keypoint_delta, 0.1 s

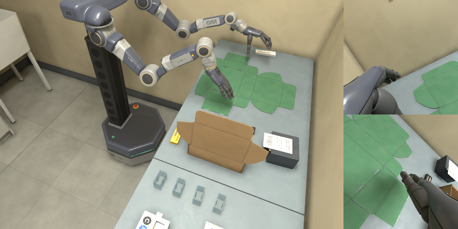R 197 798 889, -24 97 9, 91 26 -32, 29, tips 56 104 74, 27 143 97, 4 153 102, -18 145 97, -39 121 88. L 497 774 1195, 34 85 -39, -83 47 31, 96, tips 15 12 123, 21 -106 124, 4 -106 125, -13 -107 122, -28 -104 102. Base. Camera 1783, 0 74 67, 100 0 0

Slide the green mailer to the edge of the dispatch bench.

R500500500504501498496499501t500500500i500500500r500500500l499502497 L509507517499500498501501504 B500500500
